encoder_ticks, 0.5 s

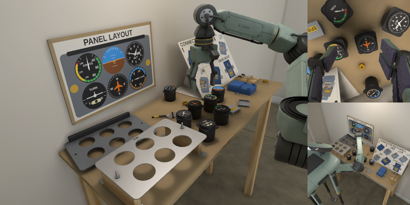R joints 80 114 -59 108 -56 109 -109, 583 -113 153, -1 0 -100, 49 87 0, 74. Torso joints 565. Base. Camera 198 537 459, 64 -63 -45, -72 -68 -7
2954,3342,1377,3281,1416,3289,804,74,565,0,0,2048

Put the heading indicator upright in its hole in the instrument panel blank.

2913,3330,1320,3282,1377,3245,931,65,565,0,0,2048
